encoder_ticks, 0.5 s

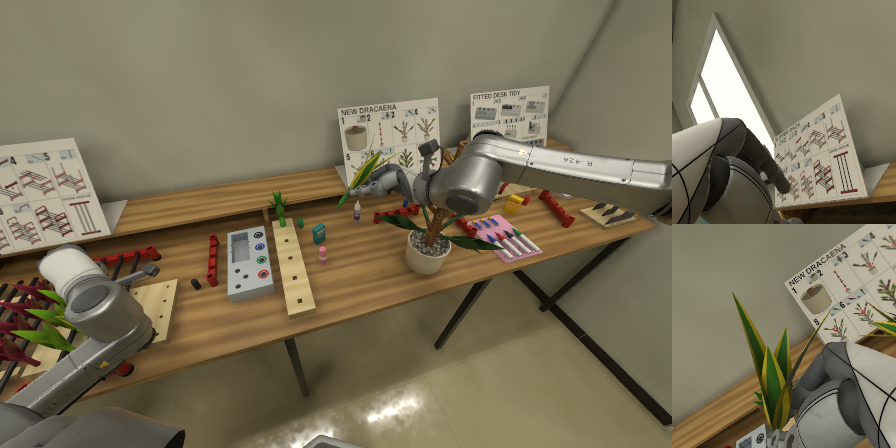R joints 81 52 -75 105 -114 24 -69, 594 82 382, -15 90 -42, 98 8 -18, 0, tips 17 39 134, 18 59 135, 7 48 68, -11 47 60. L joints -29 50 1 130 -38 -89 98, 354 637 261, 34 65 -68, -15 -68 -72, 14, tips 15 -29 134, 17 -72 135, 7 -47 80, -11 -44 71. Torso joints 750. Base. Camera 136 19 713, 71 16 -69, 22 -98 0
2965,2639,1197,3242,756,2320,1258,0,17,39,134,18,59,135,7,48,68,-11,47,60,1715,2614,2064,3527,1611,1037,3158,14,15,-29,134,17,-72,135,7,-47,80,-11,-44,71,750,0,0,2048

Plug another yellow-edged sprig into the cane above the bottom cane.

2965,2639,1197,3242,756,2321,1259,0,17,49,130,19,49,132,7,48,68,-11,47,60,1714,2614,2064,3526,1611,1039,3159,14,15,-29,134,17,-72,135,7,-47,80,-11,-43,70,750,7,-39,1889
